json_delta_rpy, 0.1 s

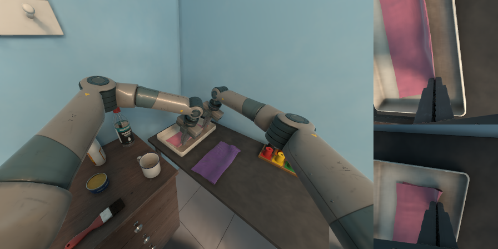R 812 35 888, 15 24 -96, -50 -82 -29, 2. L 642 138 886, 15 24 -96, -50 -82 -28, 2. Base. Head 11 36. Camera 143 18 1381, 79 16 -59, 20 -98 0

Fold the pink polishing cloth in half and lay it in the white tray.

{"right": {"position": {"x": -1.5, "y": -2.6, "z": -1.7}, "rotation": {"roll": -0.5, "pitch": 0.2, "yaw": 0.0}, "grip": 0.00}, "left": {"position": {"x": -1.9, "y": -2.6, "z": -1.9}, "rotation": {"roll": -0.5, "pitch": 0.6, "yaw": -0.4}, "grip": 0.00}}
